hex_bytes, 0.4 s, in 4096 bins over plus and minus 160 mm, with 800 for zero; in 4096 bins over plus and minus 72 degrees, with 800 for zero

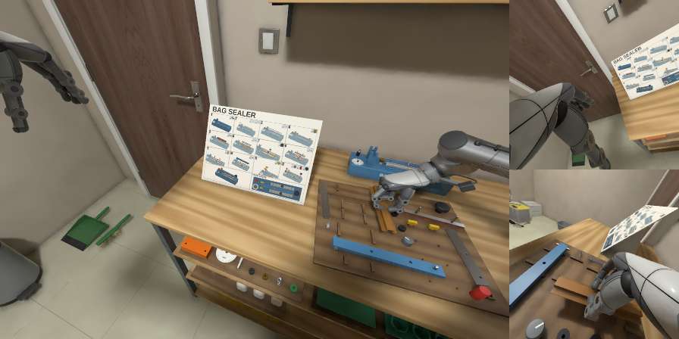R 412 507 401, -12 97 -21, -94 -5 33, 3, tips 17 37 123, 20 64 124, 7 48 67, -11 46 60. L -374 155 356, 0 100 0, -6 0 -100, 104, tips 9 10 133, 25 -112 135, 6 -113 135, -11 -113 131. Base. Camera 568, 0 65 76, 100 0 0

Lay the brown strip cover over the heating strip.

4DC6C85ED7587DFAEDFFF800800800800800800800800800800800800800800800800800800000800800800800800800800800800800800800800800800
